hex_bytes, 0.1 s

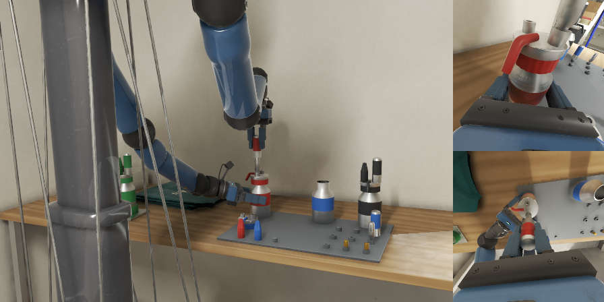R 96 237 1555, 0 100 0, 92 0 -38, 27. L 106 423 1571, 96 26 11, 11 0 -99, 71. Base. Camera 1338, 0 16 99, 100 3 0

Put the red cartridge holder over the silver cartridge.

8067FF868800800800D318008008008008008005D3800800800
